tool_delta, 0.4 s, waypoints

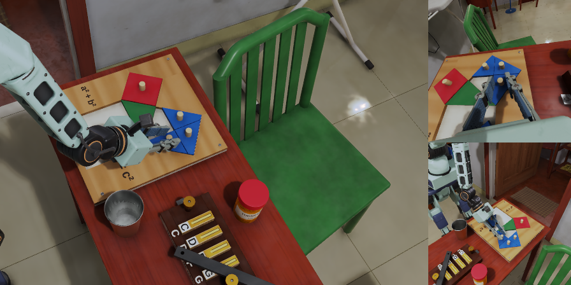R 1 1016 593, 57 66 48, 65 0 -76, 30. Camera 1057, 10 86 50, 99 -11 0

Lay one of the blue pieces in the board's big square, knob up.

R501500499500500500470
